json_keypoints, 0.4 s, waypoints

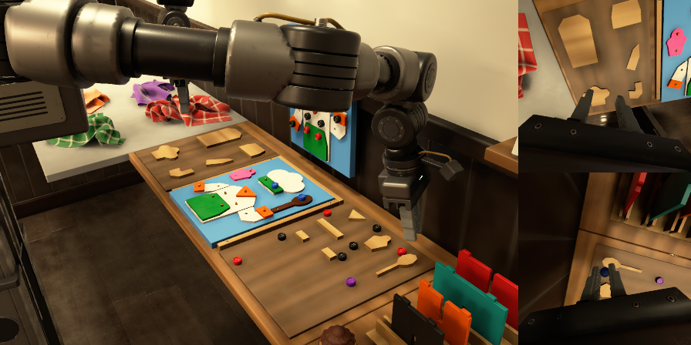R 631 -354 71, 11 -14 -98, -80 -61 -1, 16. L 365 262 149, 0 0 -100, -28 -96 0, 41. Base. Camera 153 -964 607, 27 83 -48, 94 -34 -6
{"right": {"points": [616.8, -336.9, 189.2, 644.7, -342.9, 71.3, 616.3, -364.5, 71.1]}, "left": {"points": [365.1, 261.3, 268.9, 356.3, 232.6, 148.9, 373.4, 290.7, 149.0]}, "base": [0.0, 0.0, 0.000]}

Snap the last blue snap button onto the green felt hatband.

{"right": {"points": [562.9, -198.6, 191.9, 583.6, -208.9, 73.8, 567.8, -221.1, 73.7]}, "left": {"points": [365.3, 261.9, 268.7, 356.5, 233.1, 148.6, 373.6, 291.3, 148.8]}, "base": [-0.1, 0.0, 0.000]}
